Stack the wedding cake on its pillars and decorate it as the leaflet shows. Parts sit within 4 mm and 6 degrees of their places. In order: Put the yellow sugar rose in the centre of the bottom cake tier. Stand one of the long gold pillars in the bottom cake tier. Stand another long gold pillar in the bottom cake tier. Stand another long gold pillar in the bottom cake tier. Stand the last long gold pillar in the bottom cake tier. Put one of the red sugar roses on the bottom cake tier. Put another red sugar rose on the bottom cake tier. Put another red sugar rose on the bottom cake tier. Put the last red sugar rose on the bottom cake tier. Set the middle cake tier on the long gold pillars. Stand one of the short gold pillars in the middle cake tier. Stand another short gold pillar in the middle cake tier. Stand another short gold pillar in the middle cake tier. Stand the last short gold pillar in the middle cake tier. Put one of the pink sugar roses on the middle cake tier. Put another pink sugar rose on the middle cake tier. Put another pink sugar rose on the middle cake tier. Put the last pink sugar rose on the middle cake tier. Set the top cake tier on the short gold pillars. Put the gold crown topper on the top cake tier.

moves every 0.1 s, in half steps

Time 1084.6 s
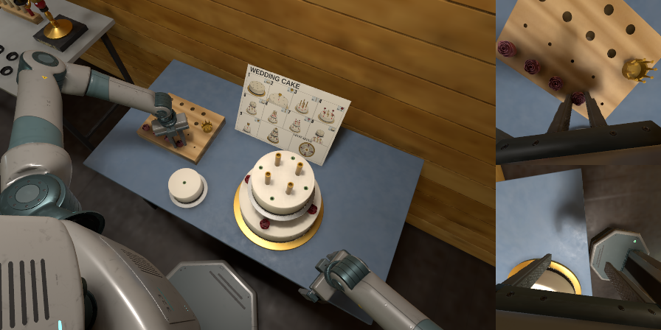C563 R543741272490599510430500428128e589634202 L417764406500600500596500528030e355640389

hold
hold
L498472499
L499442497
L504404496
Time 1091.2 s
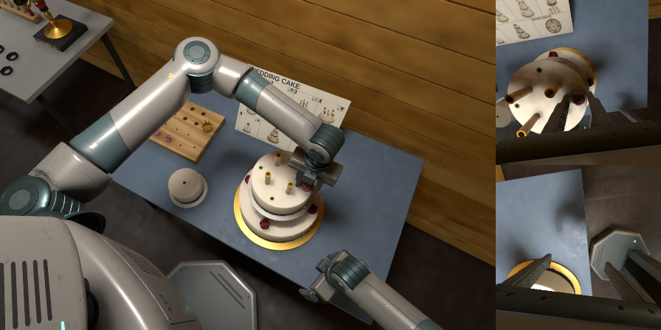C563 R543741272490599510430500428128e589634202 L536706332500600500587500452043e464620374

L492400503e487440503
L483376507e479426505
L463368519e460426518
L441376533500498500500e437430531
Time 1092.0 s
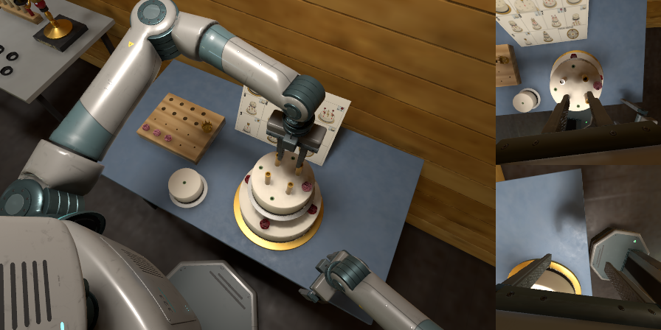C563 R543741272490599510430500428128e589634202 L518679343501600501590500457043e444603384

L382556570499480502500e386534557
L382568568499480502500e384542551
L385572567499480502500e385546545
L385574567500480500500e382548539
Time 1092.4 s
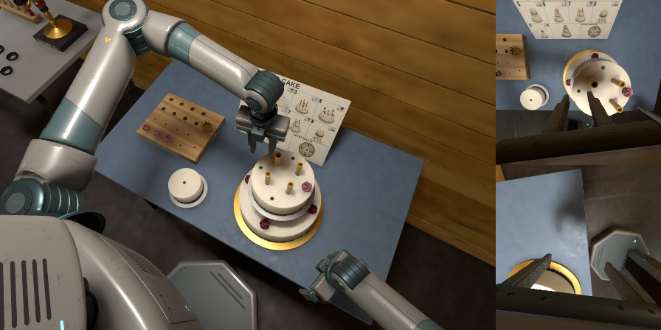C563 R543741272490599510430500428128e589634202 L500689354500600500595500467043e425608393

L385574567500480500500e381548532
L385576567500480500505e380546524
L385574567500480500500
L385574567500480500500
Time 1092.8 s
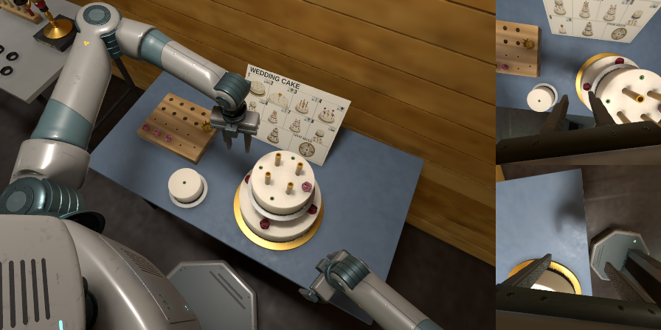C563 R543741272490599510430500428128e589634202 L482701366501600500598499478048e404616397

L386574566500480500500
L388574566501480503500
L388574566501480503500e387540492
L388574566502480501500e390534487
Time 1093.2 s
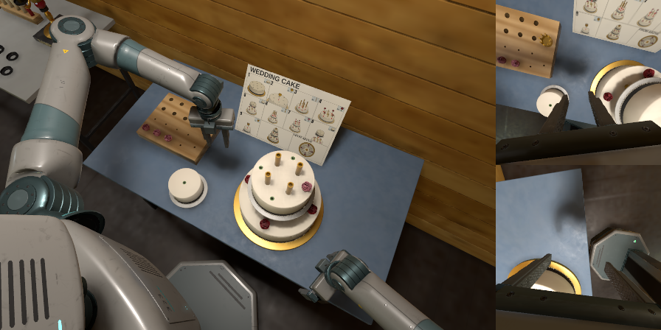C563 R543741272490599510430500428128e589634202 L463714377500600500599500490048e384623398

L387572568500480500500e391530481
L388572566500480500500e397528477
L387574568500480500500
L388574566502480501500
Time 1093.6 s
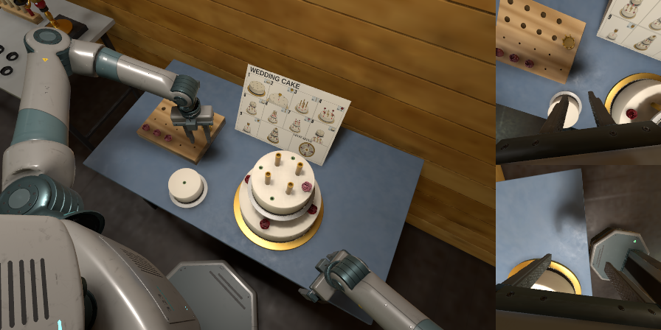C563 R543741272490599510430500428128e589634202 L445726388500600499600500501048e366628394

L386574566502480501500
L388572566502478501500
L387572568502478501500
L387572568500480500500
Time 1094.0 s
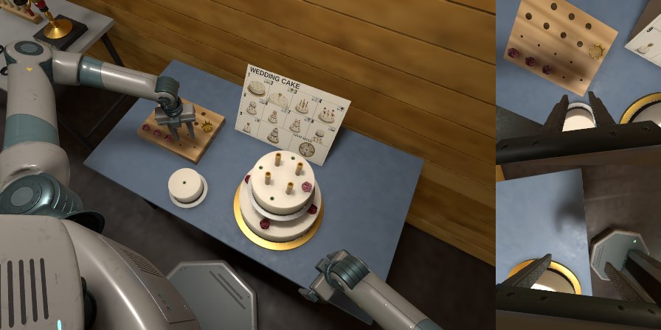C563 R543741272490599510430500428128e589634202 L427738399500600500599500513048e352632389

L388574566500480500500e454514476
L391572564503480499500e461508480
L405562555503482499500
L424546544502486501500
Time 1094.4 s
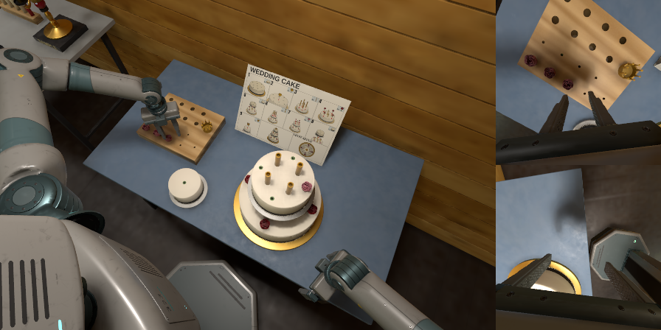C563 R543741272490599510430500428128e589634202 L409751410500600500597500524048e344634385

L454526528
L476512512
hold
hold
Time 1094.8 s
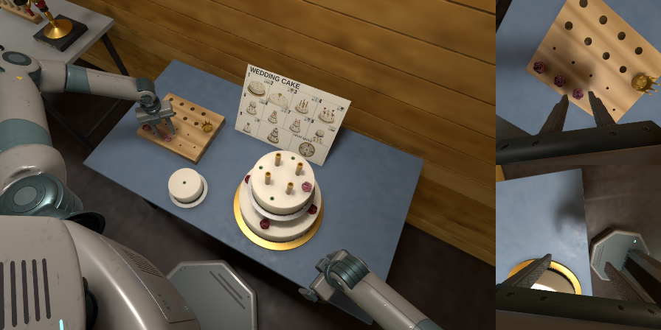C563 R543741272490599510430500428128e589634202 L404754414500600499596500527048e343635384

hold
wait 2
L502498496
hold
L503496495
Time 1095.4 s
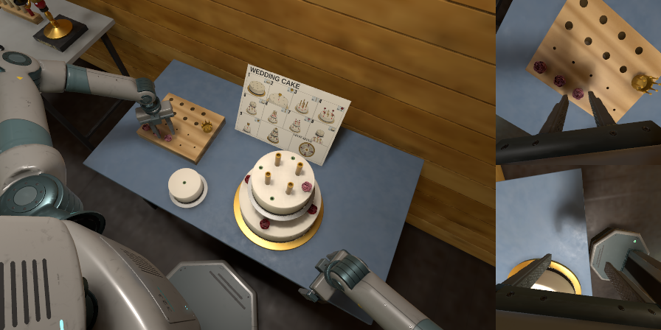C563 R543741272490599510430500428128e589634202 L404754414500600500596500527048e343635384

hold
hold
hold
L499510497
L497524496
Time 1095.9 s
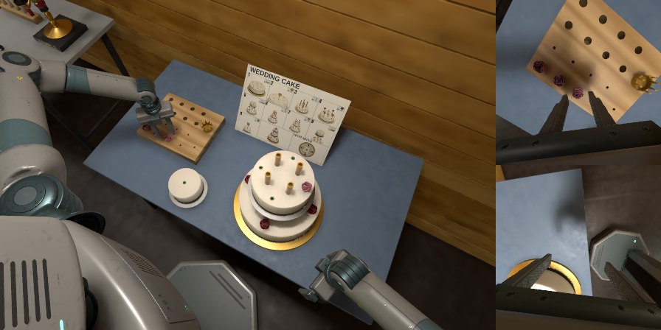C563 R543741272490599510430500428128e589634202 L404754413500600500596500527048e343635384

L497538496
L498542499
L501536498
L501528498
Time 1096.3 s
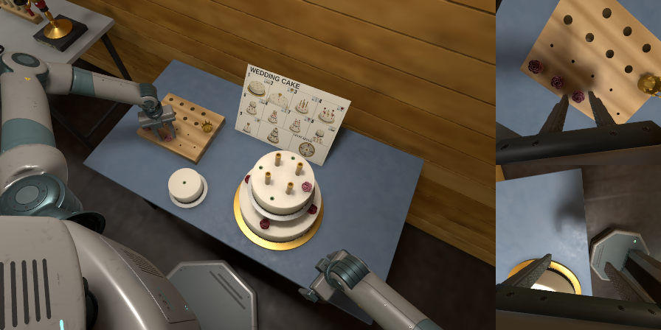C563 R543741272490599510430500428128e589634202 L403761413500600500596500527048e346638386

L499516497
L499510497
hold
hold
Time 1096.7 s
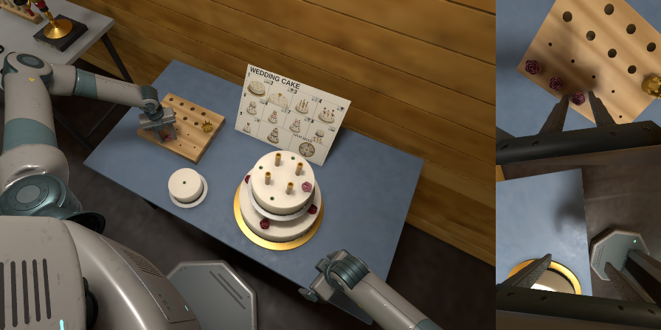C563 R543741272490599510430500428128e589634202 L403764413500600500596500527048e347639386

hold
L501498498501500498480
hold
hold
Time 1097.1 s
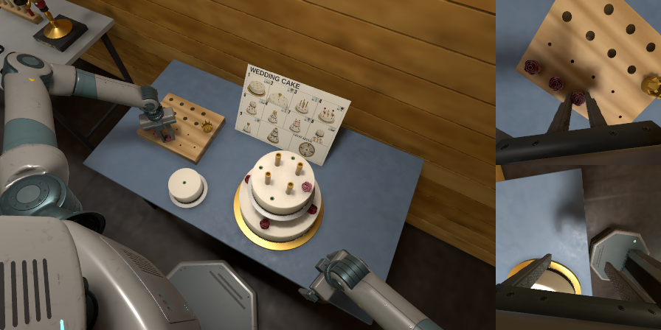C563 R543741272490599510430500428128e589634202 L404764413500600500596500527030e347639386

L499498497500500500496
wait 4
L499470497
L501440498
L504400496
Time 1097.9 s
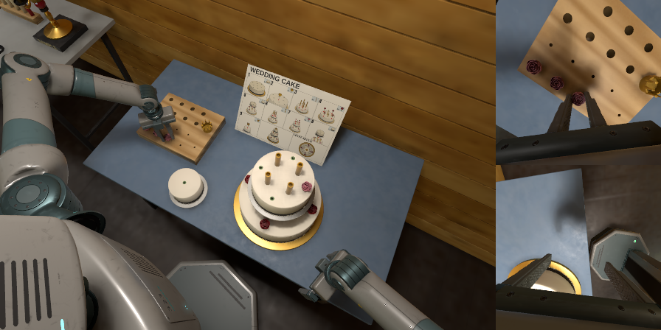C563 R543741272490599510430500428128e589634202 L404761413500600500596500527030e345638385

L508378488e459460479
L530374472500504500500
L551384452500510500500
L575406435499516502500
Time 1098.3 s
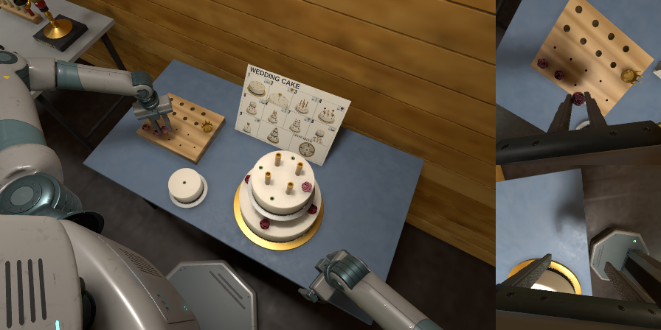C563 R543741272490599510430500428128e589634202 L407741410501600500597499526030e338632382

L589422422499520502500
L597432415499520502500
L601436412500520500500e561484535
L601438412500520500500
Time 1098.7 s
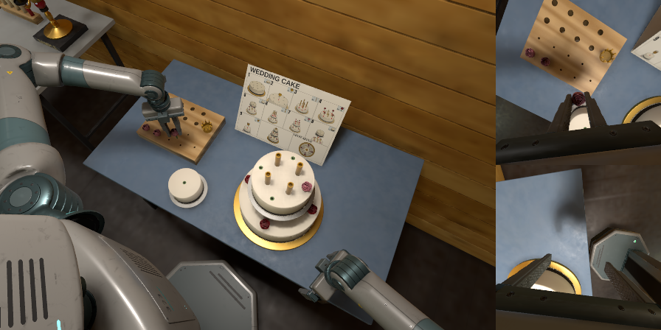C563 R543741272490599510430500428128e589634202 L423730397500600501599500515030e345630385

L599438411498522499500
L599438411498522499500
L599438411498520499500
L601438412500520500500e613474537
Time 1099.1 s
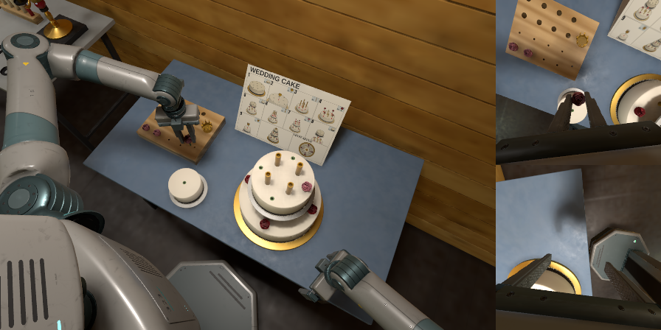C563 R543741272490599510430500428128e589634202 L439720383500600500600500503030e358627392

L601438412500520500500e619470536
L601438412500522500500e630466530
L601440412498522499500e630468523
L599440411498522499500
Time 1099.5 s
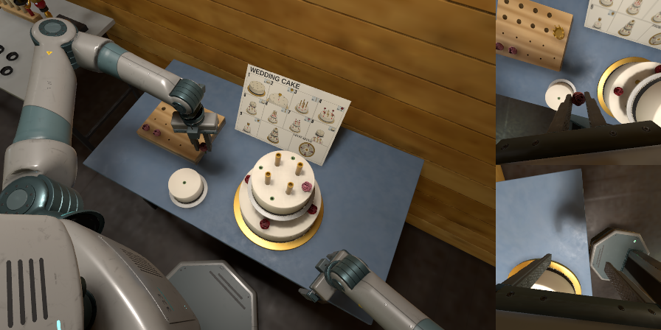C563 R543741272490599510430500428128e589634202 L456710369500600501600500491030e378622397

L599438411498520499500
L599436411500520500500
L599438411500520500500
L601438412500520500500e644458486
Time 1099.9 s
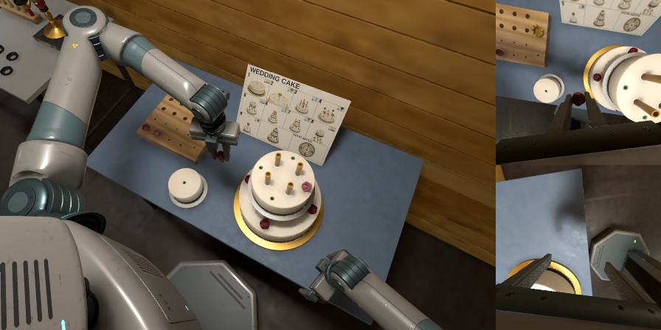C563 R543741272490599510430500428128e589634202 L472700355500600501598500480030e401616398

L601440412498522499500e640454477
L599440411498522499500e637456469
L598440413498520499500
L598440413500520500500
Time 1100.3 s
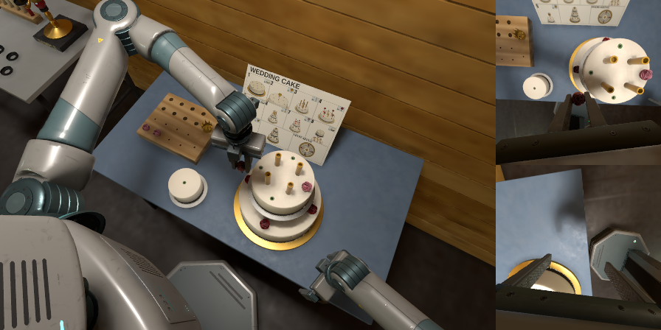C563 R543741272490599510430500428128e589634202 L489690341499600500595500468030e424609393

L598444413501520498500
L596474416501522498500
L586510423499520497500
L561544446498518499500
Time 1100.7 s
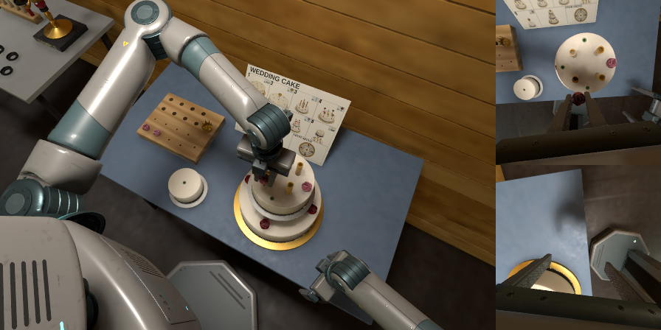C563 R543741272490599510430500428128e589634202 L505685327499600501590501457030e444606384

L533558470499514497500e548538481
L510546489
L499526497
hold
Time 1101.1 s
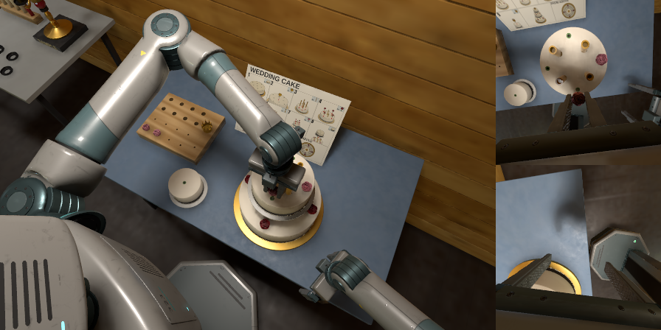C563 R543741272490599510430500428128e589634202 L509693323500600500588500452030e450610382

hold
hold
hold
hold
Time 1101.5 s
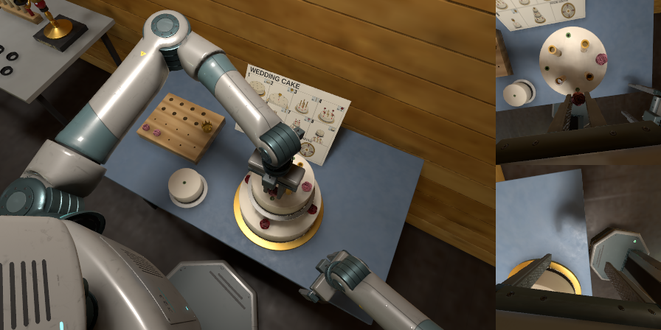C563 R543741272490599510430500428128e589634202 L509693323500600500588500452030e450610382

hold
L495498502
L495498502
hold
hold
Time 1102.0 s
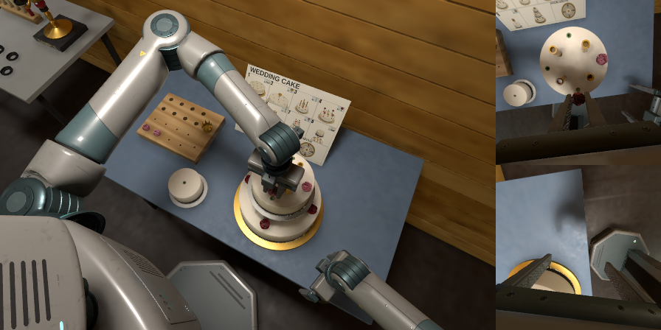C563 R543741272490599510430500428128e589634202 L509693324500600500588500452030e449610382

hold
L496510503
L496520503
L496526503
L497524501
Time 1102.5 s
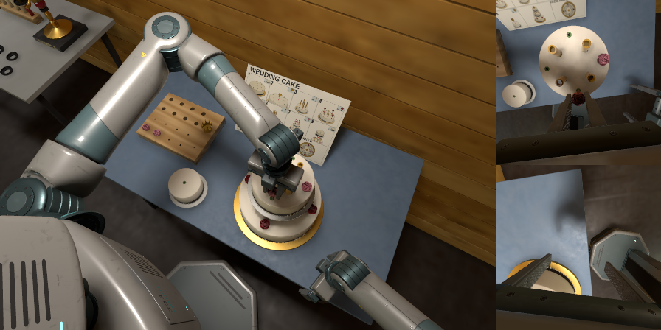C563 R543741272490599510430500428128e589634202 L509696324500600500588500452030e450612383

L497520501
L497518501
L497520501
L496522500
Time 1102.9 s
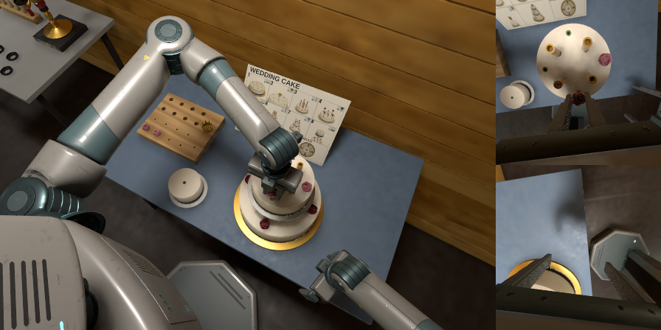C563 R543741272490599510430500428128e589634202 L509699324500600500588500452030e450615383

L496530500
L497534501
L498534499
L498530499
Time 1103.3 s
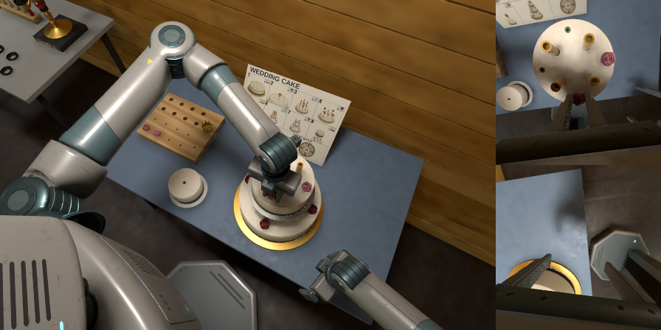C563 R543741272490599510430500428128e589634202 L509705324500600500588500452030e450618383

L498522499
hold
L496506500
hold
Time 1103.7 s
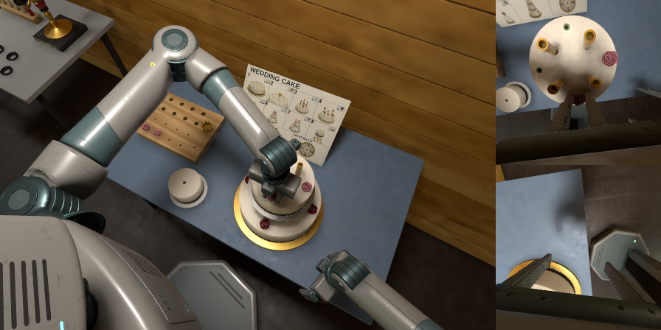C563 R543741272490599510430500428128e589634202 L509707324500600500588500452030e451620383

hold
hold
hold
L498500499500500500513
hold
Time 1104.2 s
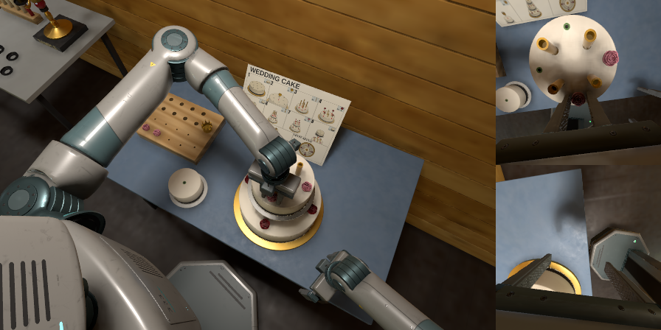C563 R543741272490599510430500428128e589634202 L509708324500600500588500452043e451620383

hold
hold
L496492500
L496470500
L495442502
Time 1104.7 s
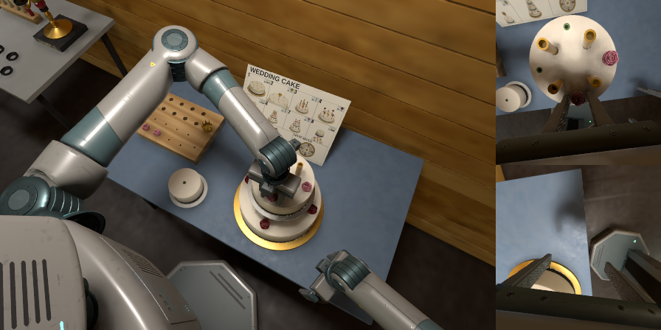C563 R543741272490599510430500428128e589634202 L509707324500600500588500452043e451620383

L491408504e482440504
L482386513e470424507
L457388532500498500500e441424519
L434408552499494502500
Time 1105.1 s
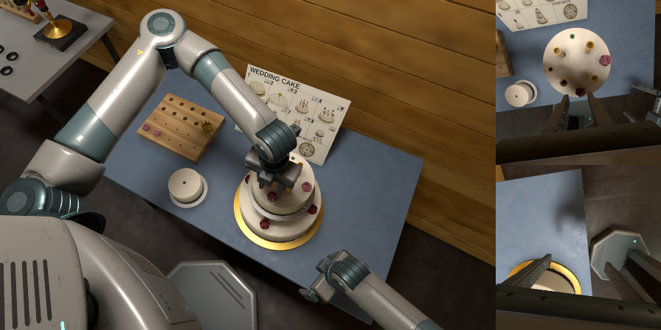C563 R543741272490599510430500428128e589634202 L507691326501600500588500452043e446609384

L411454569499488502500
L398496581499484502500
L393532583500482500500
L396552582500480500500
